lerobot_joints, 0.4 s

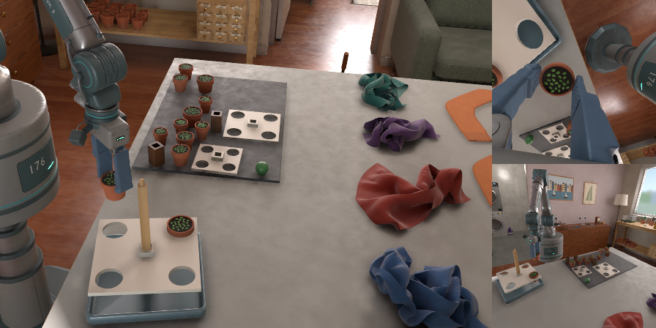R joints 20 23 119 2 43 -82, 446 -145 991, -7 5 -100, -87 49 8, 54. Torso joints 225. Base. Camera 960 -966 1679, -21 79 -57, 96 29 5
{"j1.pos": 19.9, "j2.pos": 22.9, "j3.pos": 118.7, "j4.pos": 1.6, "j5.pos": 42.8, "j6.pos": -81.7, "grip.pos": 60, "t1.pos": 224.7, "forward.pos": 0.0, "left.pos": 0.0, "turn_left.pos": 0.0}

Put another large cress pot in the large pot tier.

{"j1.pos": 29.3, "j2.pos": 29.7, "j3.pos": 106.2, "j4.pos": 0.2, "j5.pos": 48.3, "j6.pos": -86.3, "grip.pos": 48, "t1.pos": 224.7, "forward.pos": 0.0, "left.pos": 0.0, "turn_left.pos": 0.0}
